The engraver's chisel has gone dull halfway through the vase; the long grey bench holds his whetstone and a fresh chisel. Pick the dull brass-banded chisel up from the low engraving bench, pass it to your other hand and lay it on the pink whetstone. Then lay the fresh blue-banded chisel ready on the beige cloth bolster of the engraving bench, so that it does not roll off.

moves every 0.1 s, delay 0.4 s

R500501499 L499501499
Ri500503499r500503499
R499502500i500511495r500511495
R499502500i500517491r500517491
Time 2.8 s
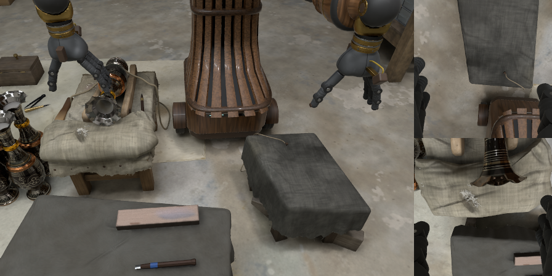C542 R413613425500600500600500509126t500425645i523574647m500574647r477574647e389532504 L588613408500600500400500491126t500576645i523426647m500426647r477426647e580568492

Ri500521487r500521487 L500500500
Ri500516489r500516489
Ri500511492r500511492
Ri500507495r500507495
hold
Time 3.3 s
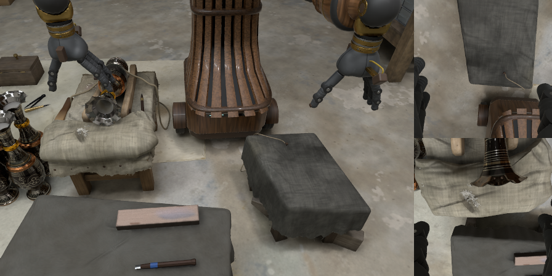C542 R413613425500600500600500509126t500425645i523586641m500574647r477586641e389532504 L588613408500600500400500491126t500576645i523426647m500426647r477426647e580568492

Ri500502498r500502498
Li500498499r500498499
Ri500501499r500501499 Li500490495r500490495
Ri500502498r500502498 Li500486493r500486493
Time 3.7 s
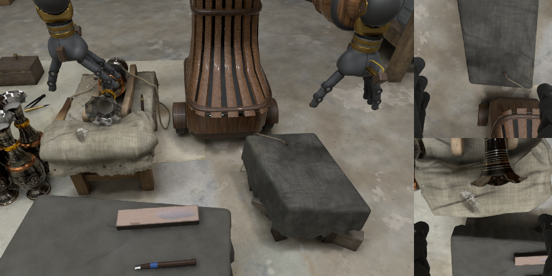C542 R413613425500600500600500509126t500424645i523601630m500574647r477601630e389532504 L588612408500600500400500491126t500576645i523426647m500426647r477426647e580568492

Li500480489r500480489
Ri500504496r500504496 Li500485491r500485491
Ri500504496r500504496 Li500487491r500487491
Ri500503498r500503498 Li500491493r500491493
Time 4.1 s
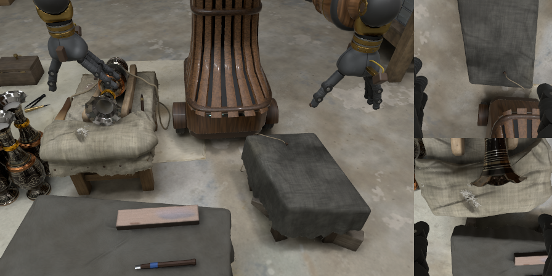C542 R413613425500600500600500509126t500424645i523599632m500574647r477599632e389532504 L588612408500600500400500491126t500576645i523421644m500426647r477421644e580568492

hold
Rt500501500i500503497m500499500r500503497
R504502502500501500500t500509500m500491500
R510502506500502500500t500512500m500488500
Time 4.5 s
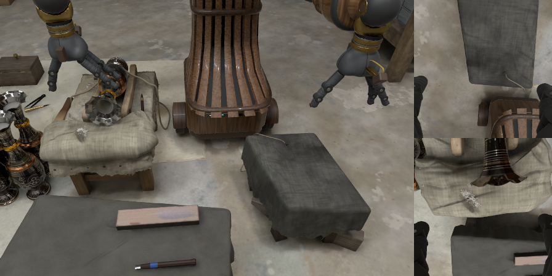C542 R413613425500600500600500509126t500424645i523599632m500574647r477599632e389532504 L588612408500600500400500491126t500576645i523402633m500426647r477402633e580568492

R520503512500504500500t500511500m500489500
R529504519500506500500t500509499m500490499
R537505524501508499500t500507499m500496499
R540505526501508499500t500506500m500496500
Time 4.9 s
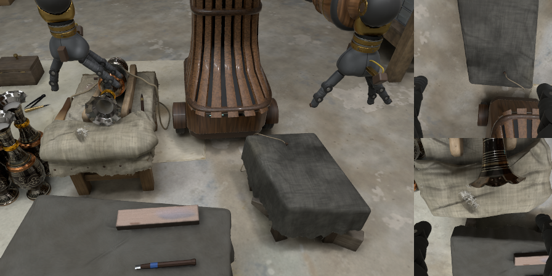C542 R415613426500600500600500508121t500429646i523602629m500568647r477602629e389532504 L588612408500600500400500491126t500576645i523398630m500426647r477398630e580568492

R542506527500508500500t500500501m500498500
R542507528500509500500t500505502i500497503m500481501r500497503
R539511530501510501500t500501500i500500501m500497500r500500501
R533517532501511502500t500503499
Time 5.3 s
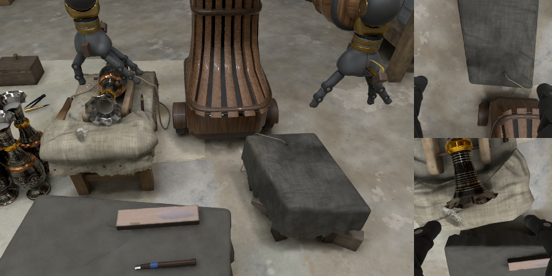C542 R429614435500600500600500498099t500440645i523603629m500557646r477603629e396538512 L588612408500600500400500491126t500576645i523398630m500426647r477398630e580568492

R524526533501512503500t500502498m500507499
R513534534502513504500t500502499i500501499r500501499
R505538533502513504500
R500541531502512505500
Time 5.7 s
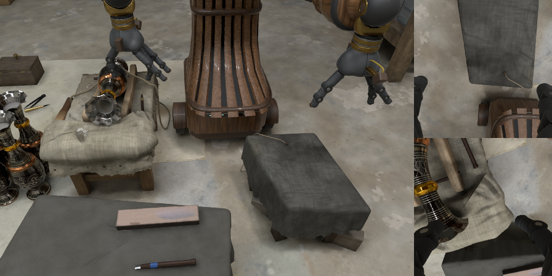C542 R447618448499600500599501483087t500443646i523602630m500548647r477602630e419551527 L588612408500600500400500491126t500576645i523398630m500426647r477398630e580568492

R498540529502512505500
R498537528502511505500
R498530522501509504500
R498521515501506503500
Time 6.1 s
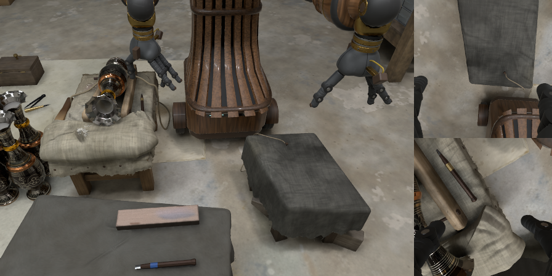C542 R452633463493600503593507464091t500445645i523601630m500553646r477601630e440552542 L588612408500600500400500491126t500576645i523398630m500426647r477398630e580568492

R499512508501504501500
R499505503
R499502500500500500500
hold
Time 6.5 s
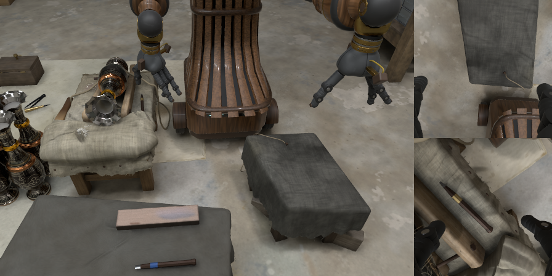C542 R451647474487599507586515451091t500445645i523601630m500553646r477601630e449552546 L588612408500600500400500491126t500576645i523398630m500426647r477398630e580568492

hold
hold
hold
R499502499
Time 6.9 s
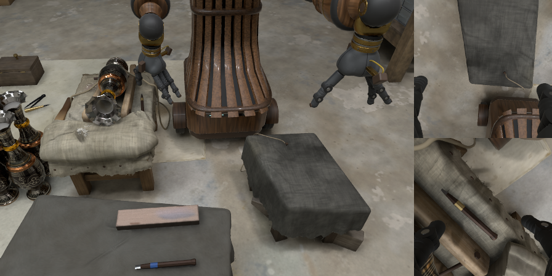C542 R451649476487599508585516449091t500445645i523601630m500553646r477601630e450552546 L588612408500600500400500491126t500576645i523398630m500426647r477398630e580568492

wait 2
R499502499
R496506498
R492512498
R491518497
R491521497
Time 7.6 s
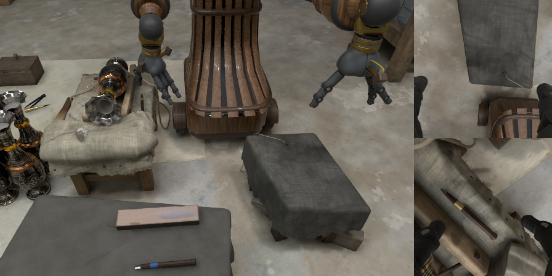C542 R450649476487599508585516449091t500445645i523601630m500553646r477601630e450552546 L588612408500600500400500491126t500576645i523398630m500426647r477398630e580568492

R494522498
R498521499
R501520500
R503518500
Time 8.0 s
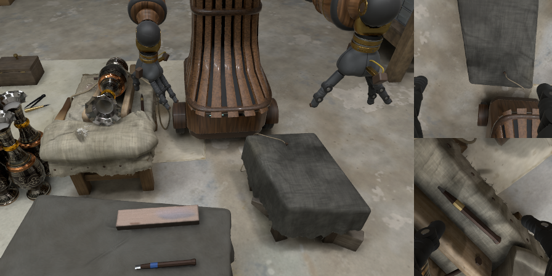C542 R447655475487599508585516449091t500445645i523601630m500553646r477601630e447553543 L588612408500600500400500491126t500576645i523398630m500426647r477398630e580568492

R507511501
R511504500
R513502500
R514502501
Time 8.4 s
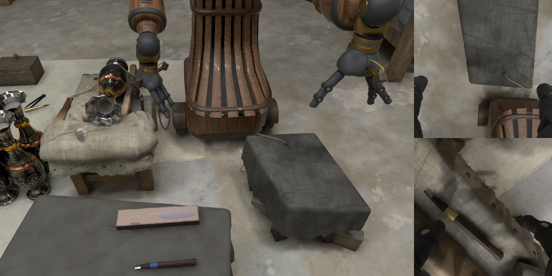C542 R447664474487599508585516449091t500445645i523601630m500553646r477601630e448556539 L588612408500600500400500491126t500576645i523398630m500426647r477398630e580568492

R513501501
R511501501
R507501501
hold
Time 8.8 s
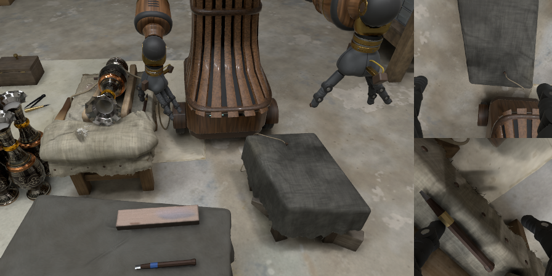C542 R452666475487599508585516449091t500445645i523601630m500553646r477601630e452557538 L588612408500600500400500491126t500576645i523398630m500426647r477398630e580568492

hold
hold
R498500499499499500500t500509500m500491500
R496500499498498500500t500513496m500487496
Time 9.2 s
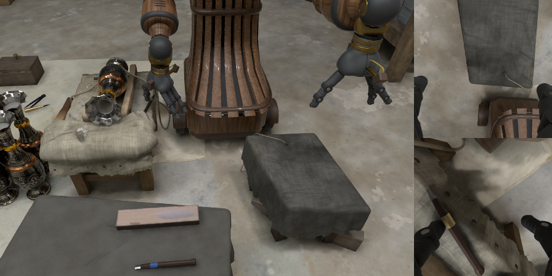C542 R456666475487599508585516449091t500445645i523601630m500553646r477601630e457557538 L588612408500600500400500491126t500576645i523398630m500426647r477398630e580568492

R496500500498498500500m500487494
R496499500498498500500t500507496m500486486
R496499500497498500500t500505495m500488487
R496500499497498500500t500509491m500490491
R496500499498498500500t500512489m500490497
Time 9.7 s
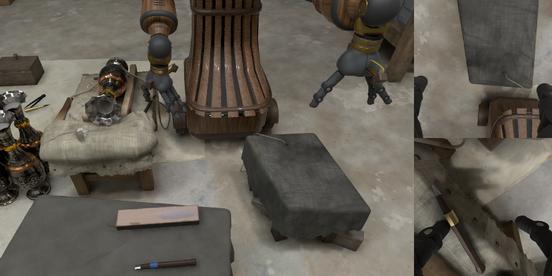C542 R455666475486599506586515450072t500453644i523601630m500543644r477601630e456557539 L588612408500600500400500491126t500576645i523398630m500426647r477398630e580568492

R496499499498498500500t500510491m500488500
R496499500497498500500t500506495m500495500
R496500500497498500500t500504498m500494500
R496500500498498500500t500504500
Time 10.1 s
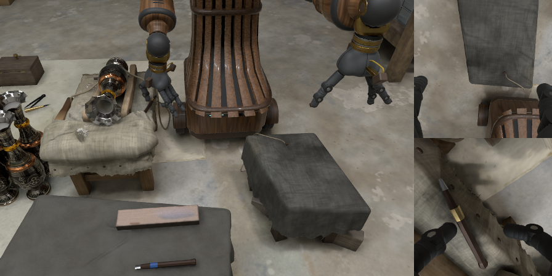C542 R453665475486599502587513453048t500463636i523601630m500529631r477601630e455555541 L588612408500600500400500491126t500576645i523398630m500426647r477398630e580568492

R496499499498498500500t500504501
R496499499498498500500t500506501m500499500
R496500500498498500500t500506499i500500499m500494497r500500499
R496500500497498500500t500503500i500501499m500499500r500501499
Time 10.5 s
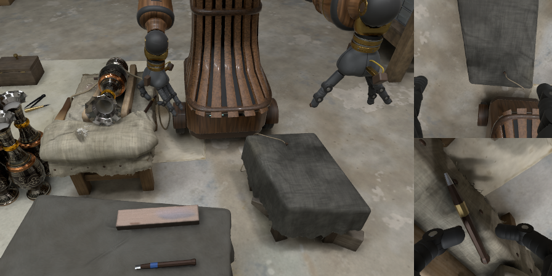C542 R452664475486599497589511455030t500472628i523601630m500520631r477601630e453554543 L588612408500600500400500491126t500576645i523398630m500426647r477398630e580568492

R496499500497498500500t500501499m500498499
R496499500498498500500t500506497i500501499m500492496r500501499
R496500499498498500500t500503500i500503497m500502501r500503497
R496500499498499500500i500504497r500504497
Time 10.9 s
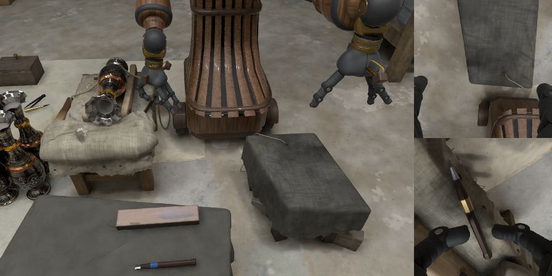C542 R450664475486599494590510457020t500477629i523600631m500516630r477600631e452553545 L588612408500600500400500491126t500576645i523398630m500426647r477398630e580568492

R496499500498499501500
R496499500497498501500i500503497r500503497
R496500500497498500500i500501499m500501500r500501499
R496500499498498500500
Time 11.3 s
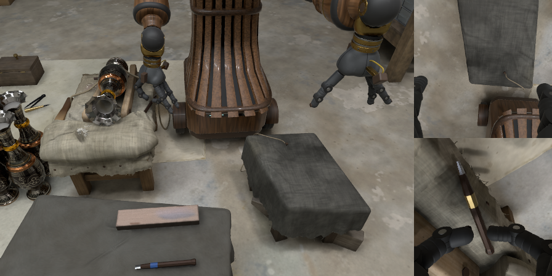C542 R448663474486598489591508459015t500481628i523599632m500513629r477599632e450552546 L588612408500600500400500491126t500576645i523398630m500426647r477398630e580568492

R497500499498498500500
R498500500
hold
hold
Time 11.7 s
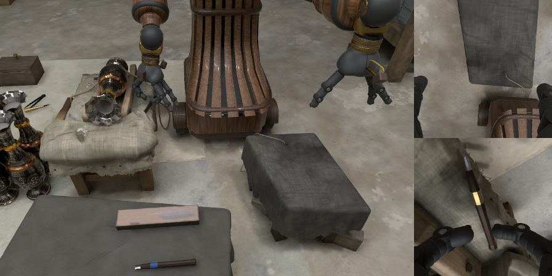C542 R447662474486598485592508461019t500481629i523603629m500517631r477603629e449550548 L588612408500600500400500491126t500576645i523398630m500426647r477398630e580568492

hold
R500502499501500498500t500502500m500498499
R500503499501500497500t500504498i500496503m500494497r500496503
R499504498502500497500t500502499i500499500m500497499r500499500
R499504498502500496500t500504499i500497503m500495498r500497503
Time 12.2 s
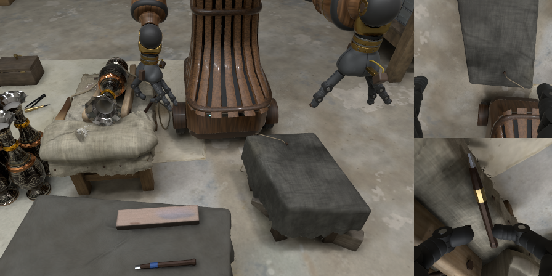C542 R446662474486598483592507463019t500481629i523603629m500517631r477603629e448549548 L588612408500600500400500491126t500576645i523398630m500426647r477398630e580568492

R500504498502501496500t500499501i500503498m500502502r500503498
R500504499502501496500t500499501
R500504499502500496500
R500505499502500496500
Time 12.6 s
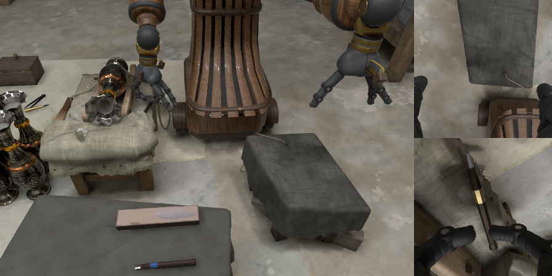C542 R446663474490598485593504463013t500483628i523600631m500514629r477600631e446550547 L588612408500600500400500491126t500576645i523398630m500426647r477398630e580568492

R500507499502501497500
R499509500
R499510500
R500509499
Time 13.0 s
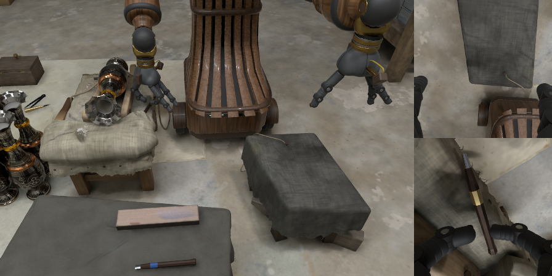C542 R446664474496599488593500462015t500483629i523603629m500515631r477603629e443551545 L588612408500600500400500491126t500576645i523398630m500426647r477398630e580568492

R500506499
R500503500
R500502500
hold
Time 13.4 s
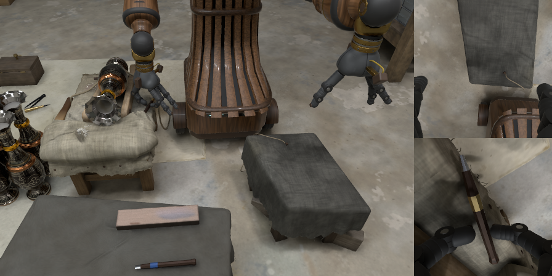C542 R446668474497599490592498461015t500483629i523603629m500515631r477603629e442552543 L588612408500600500400500491126t500576645i523398630m500426647r477398630e580568492

Rt500504500m500496500
Rt500505500m500495500
Rm500495500
Rt500504500m500500501
Rt500500499m500498499
Rt500502498i500497502m500494496r500497502
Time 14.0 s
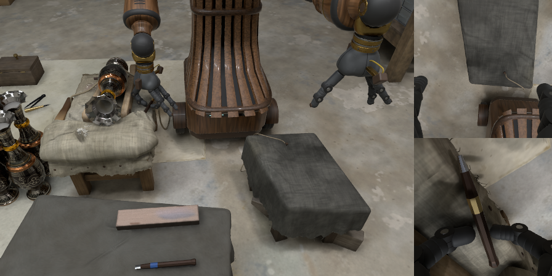C542 R446668474497599489592498461015t500483629i523603629m500515631r477603629e443553542 L588612408500600500400500491126t500576645i523398630m500426647r477398630e580568492

Rt500504497i500494505m500490494r500494505
Ri500494505m500490495r500494505
Rt500505498i500494505r500494505
R500500500i500494505r500494505
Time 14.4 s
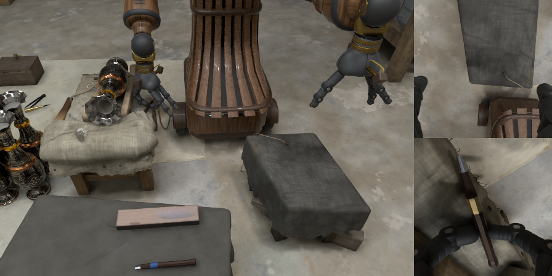C542 R446668474497599489592498461008t500487629i523603629m500513631r477603629e443553542 L588612408500600500400500491126t500576645i523398630m500426647r477398630e580568492

R500498500i500493505r500493505
R500497499t500506497i500493505m500491496r500493505
R499496499
R499493500i500496503r500495503
